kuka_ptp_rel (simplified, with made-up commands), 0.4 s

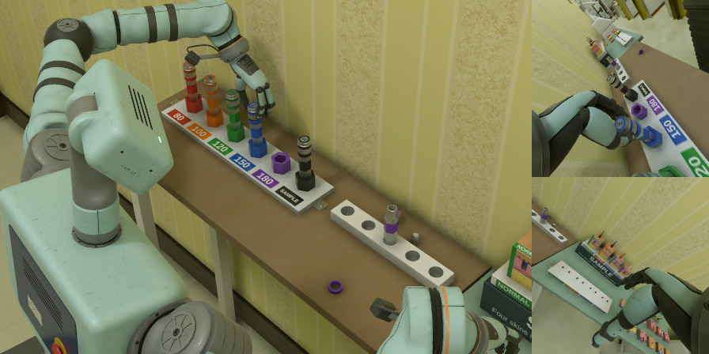R joints 129 134 -83 118 139 -107 47, 317 -470 329, 0 0 -100, 100 0 0, 81, tips 13 -10 103, 18 89 104, 3 90 105. L joints 82 84 -76 83 154 -76 -43, 528 339 127, -1 0 -100, -31 95 0, 21, tips 13 -22 104, 20 -55 106, 6 -55 105. Torso joints 224. Base. Camera -212 -875 1237, 39 63 -67, 82 -57 -5

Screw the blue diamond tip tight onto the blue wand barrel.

R: PTP_REL {A1 0.02, A2 0.19, A3 0.02, A4 0.20, A5 0.02, A6 -0.01, A7 0.02}
L: PTP_REL {A1 -5.32, A2 -11.27, A3 13.97, A4 -14.69, A5 8.28, A6 -32.06, A7 -7.95}
L: GRIP(5.5)
